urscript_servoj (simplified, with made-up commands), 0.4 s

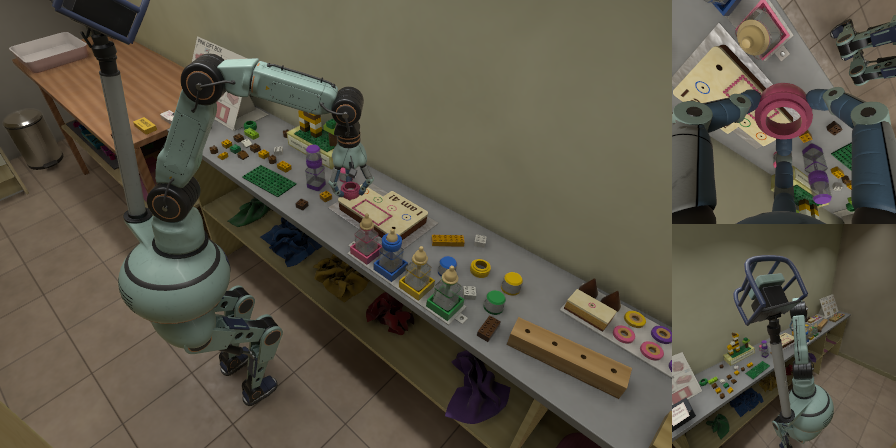R joints 47 13 87 8 73 -163, 340 -343 217, 0 0 -100, -41 91 0, 48, tips 0 -32 146, 28 16 146, -28 16 146. Torso joints 215. Base. Camera -323 -1113 1001, 46 58 -67, 76 -65 -5
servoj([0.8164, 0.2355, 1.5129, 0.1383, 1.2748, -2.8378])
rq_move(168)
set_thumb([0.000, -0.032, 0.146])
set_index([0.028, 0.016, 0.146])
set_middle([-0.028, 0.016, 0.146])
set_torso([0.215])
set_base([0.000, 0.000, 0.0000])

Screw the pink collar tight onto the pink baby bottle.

servoj([0.8993, 0.3709, 1.3655, 0.1420, 1.2910, -2.9253])
rq_move(194)
set_thumb([0.000, -0.022, 0.143])
set_index([0.015, 0.008, 0.142])
set_middle([-0.016, 0.010, 0.141])
